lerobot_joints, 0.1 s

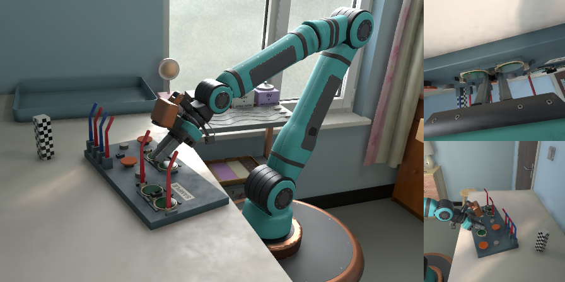R joints -22 -32 144 1 18 -1, 453 158 41, 71 29 -64, -38 93 0, 16. Camera 545 1182 539, -21 -89 -40, -98 21 4
{"j1.pos": -21.6, "j2.pos": -31.8, "j3.pos": 143.6, "j4.pos": 1.3, "j5.pos": 18.0, "j6.pos": -1.5, "grip.pos": 15}

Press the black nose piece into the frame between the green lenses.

{"j1.pos": -21.6, "j2.pos": -31.8, "j3.pos": 143.6, "j4.pos": 1.3, "j5.pos": 18.3, "j6.pos": -1.6, "grip.pos": 22}
